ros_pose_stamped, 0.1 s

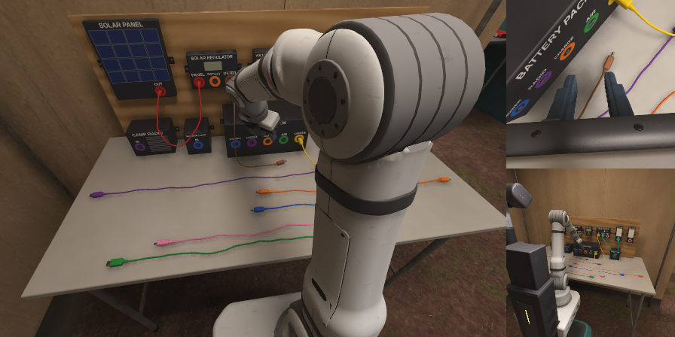R 570 9 142, 35 -36 -87, -71 -71 1, 31. Base. Head -8 44. Camera 4 138 550, 71 -10 -70, -14 -99 0
pose: {position: {x: 0.5703, y: 0.0093, z: 0.1422}, orientation: {x: 0.893, y: -0.370, z: 0.237, w: 0.102}}
gripper: {position: 0.0308}
base: {forward: 0.0000, left: 0.0000, turn_left: 0.000}
head: {pan: -0.141, tilt: 0.769}

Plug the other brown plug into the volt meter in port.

pose: {position: {x: 0.5600, y: -0.0144, z: 0.0935}, orientation: {x: 0.851, y: -0.458, z: 0.226, w: 0.125}}
base: {forward: 0.0002, left: 0.0000, turn_left: 0.000}
